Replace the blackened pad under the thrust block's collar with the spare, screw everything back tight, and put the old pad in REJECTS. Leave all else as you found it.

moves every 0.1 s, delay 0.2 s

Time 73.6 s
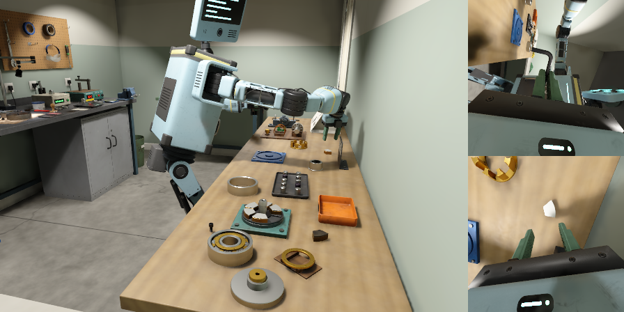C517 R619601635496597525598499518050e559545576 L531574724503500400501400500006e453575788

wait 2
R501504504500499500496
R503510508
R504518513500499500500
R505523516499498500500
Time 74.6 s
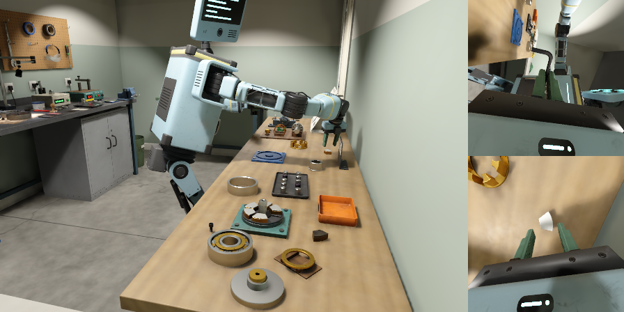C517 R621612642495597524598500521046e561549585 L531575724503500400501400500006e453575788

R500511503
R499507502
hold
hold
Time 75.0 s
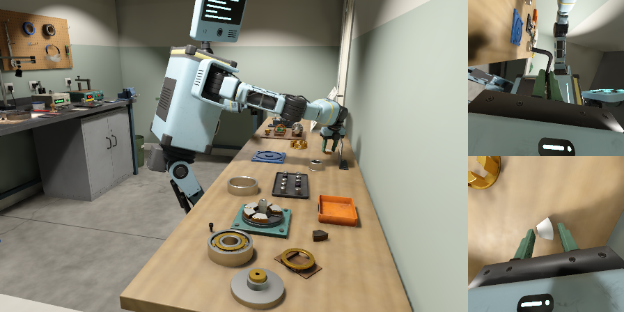C517 R621619644495597525598499521046e561553588 L531574724503500400501400500006e453575788

hold
R500500500500500500460
R500500500500500500460
R500500500500500500460
R500500500500500500469
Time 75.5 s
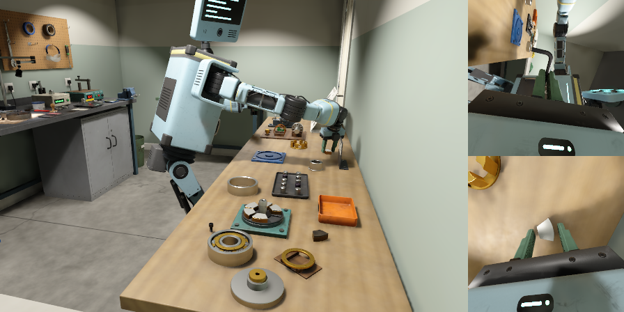C517 R620619644495597525598499521038e561553588 L531574724503500400501400500006e453575788

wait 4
R500496500
R500490500
R500479500
R500469499
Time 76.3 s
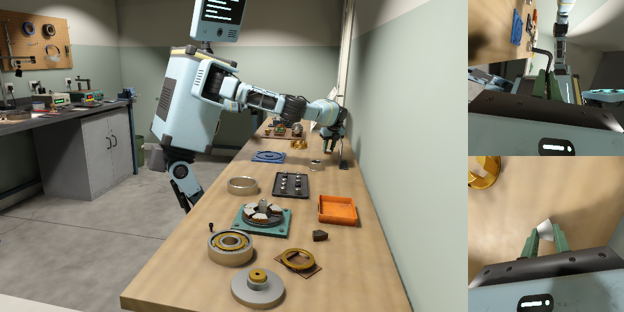C517 R620619644495597525598499521029e561553588 L531575724503500400501400500006e453575788

R500461499
R500455499
R500454500
R500454499
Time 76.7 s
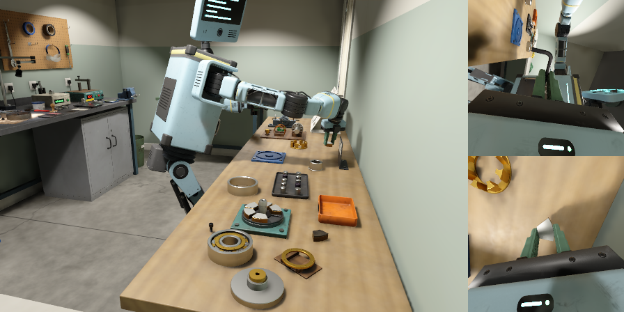C517 R621604644495597525598499521029e562546585 L531574724503500400501400500006e453575788

R499457499499499500500e503478499
R499460500
R500470500
R500480500
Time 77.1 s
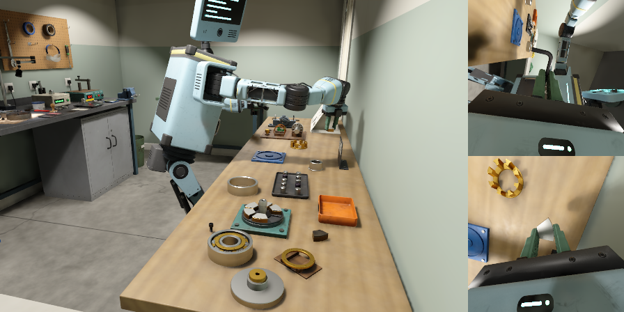C517 R621587644495597525598499521029e562539584 L531575724503500400501400500006e453575788

R500490500
hold
hold
hold
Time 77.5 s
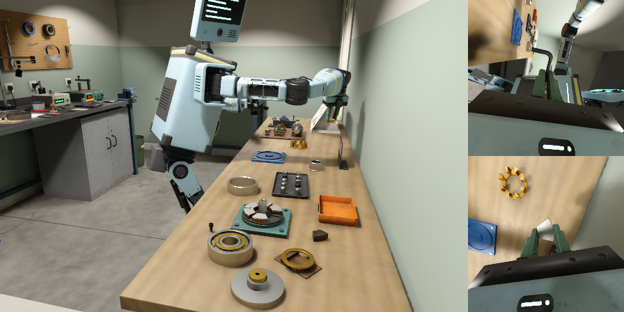C517 R621578644495597524598500521029e563535585 L531574724503500400501400500006e453575788

B500498498
B499496495
B498493492
B497489489
B496486486
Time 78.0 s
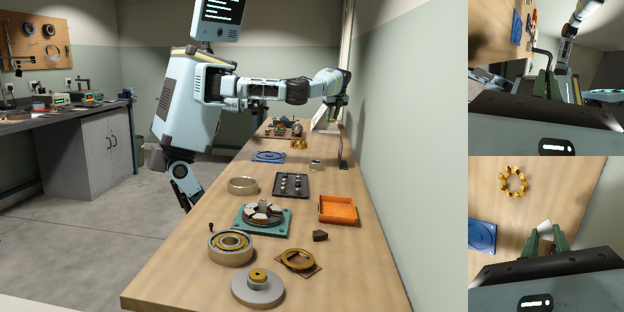C517 R621578643495597524598500521029e563535583 L532575723502500400501400500006e454575788

B495483482
B495481479
B494478476
B493476474
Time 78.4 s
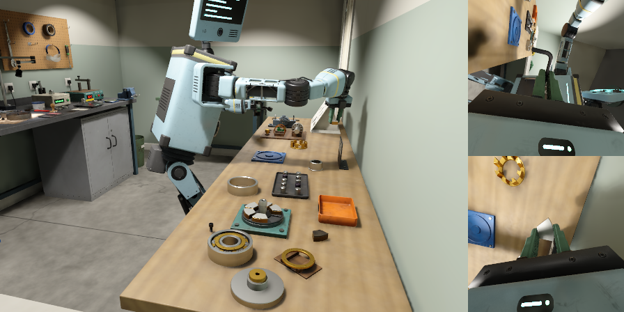C517 R621578629496597525599500517029e560535573 L535575714498500400501400500006e460575781

B493473471
B492471469
B491469467
B490468465
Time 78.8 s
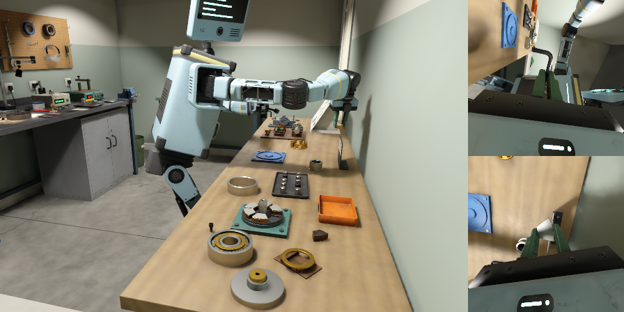C517 R619578605498597525600500509029e554535554 L541575696490500400501400500006e471575769

B490466462
B490464461
B490463460
B489463459
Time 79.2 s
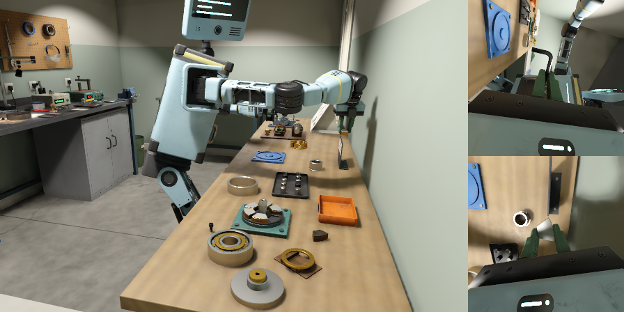C517 R613578569501597525600499497029e541535521 L546574668478500402501400500006e488575747

B488462458
B488461458
B489461458
B489461457
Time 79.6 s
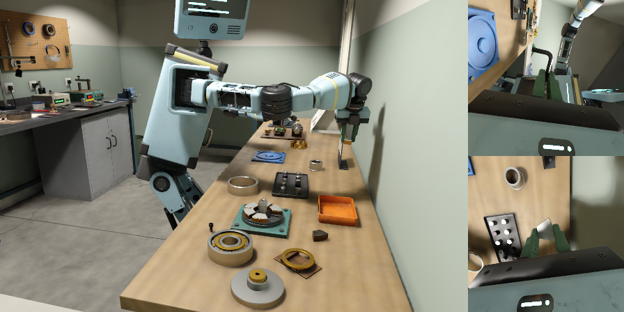C517 R604578536504597525599500486029e529535501 L548575643468500405501400500006e497575730

B488460457
B488461458
B489462459
B489463459
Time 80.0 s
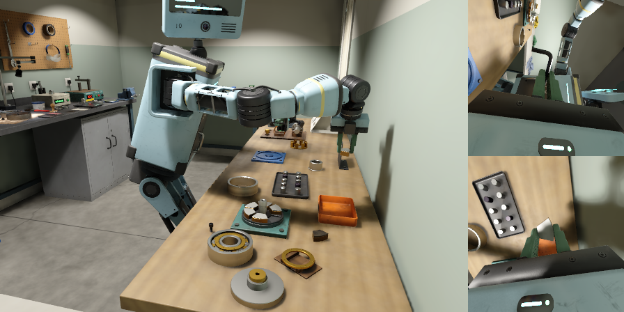C517 R589578500507597524596500473029e509535474 L547575612456500410501400500006e508575705

B490464460
B490466463
B490467465
B491469466
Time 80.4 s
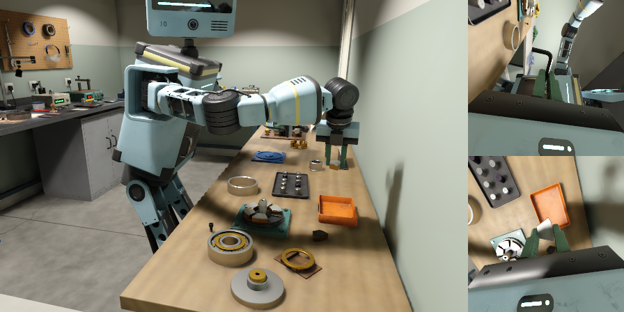C517 R567578463510597523592500461029e483535446 L541574580444500417501400499006e516575675

B492471468
B493473471
B493475473
B494477475
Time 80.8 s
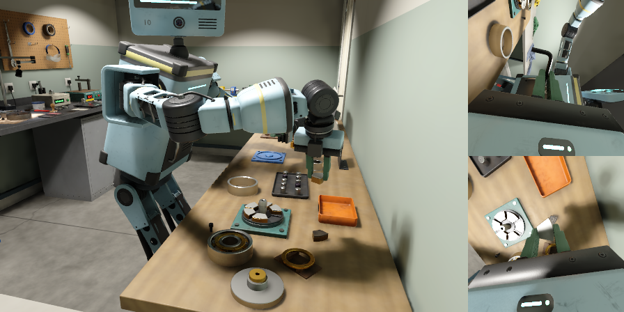C517 R550578441512597522588499453029e468535434 L535574560437500423500400499006e518575660

B494480479
B495483482
B496486485
B497489488
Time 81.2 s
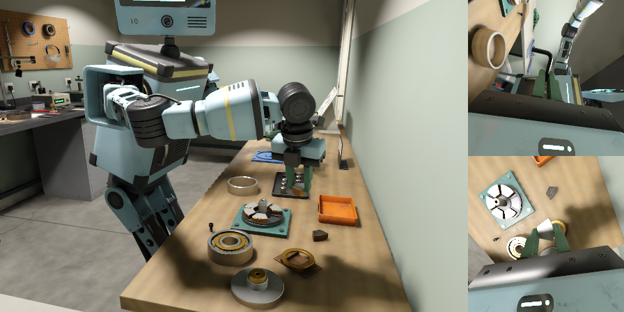C517 R535578424514597521584500446029e452535423 L529574544431500427500400499006e519575644

B498492491
B499495494
hold
hold
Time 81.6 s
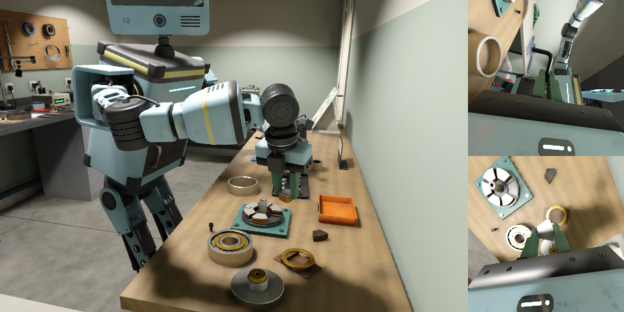C517 R527578415515597520582500443029e444535417 L525574535428500430500400499006e519575636

hold
R499502507500501500500
R499505516500502500500
R498511528500504500500
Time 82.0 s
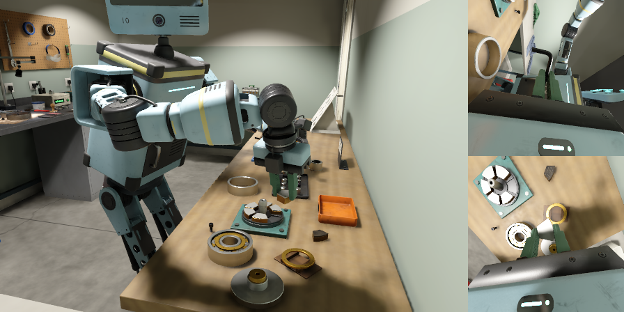C517 R526578415515597520582500442029e443535417 L525575535428500430500400499006e519575636

R498515539500505500500
R497519545500505500500
R497522548501506500500
R498524549501506500500
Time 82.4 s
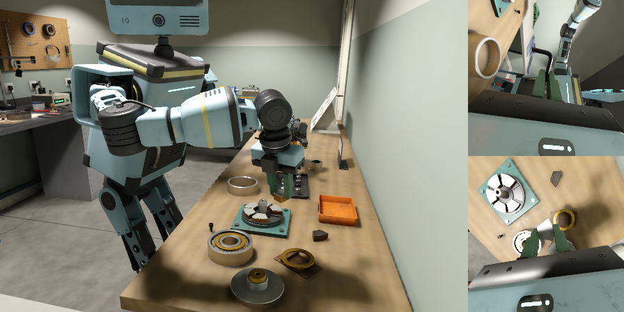C517 R525582426516597519579499438029e441538416 L525575535428500430500400499006e519575636

R498524548501506500500
R498523541500505500500
R498522533500504500500
R499516521
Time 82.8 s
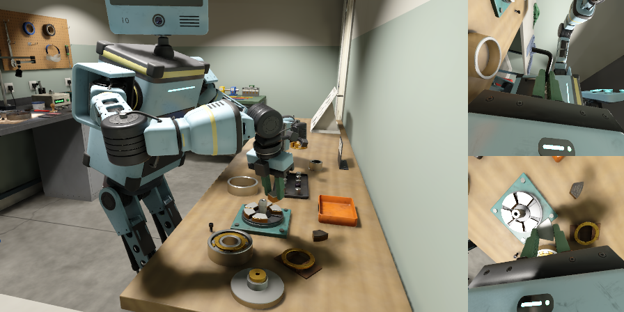C517 R525594449518597518572499431029e442545418 L525575535428500430500400499006e519575636

R500511510501501500500
R500505503
R500502501
R500500500
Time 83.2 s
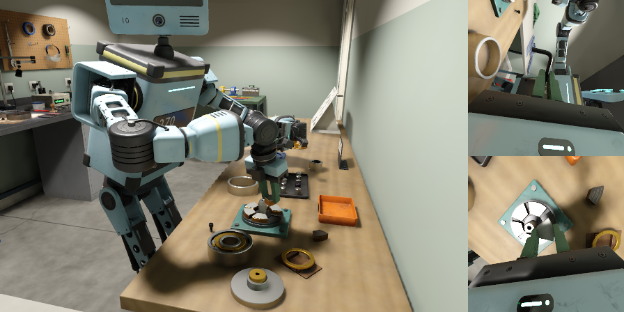C517 R524600457518597517570499429029e443547419 L525574535428500430500400499006e519575636

hold
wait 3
R502502500
R504506500
R505512501499499500500
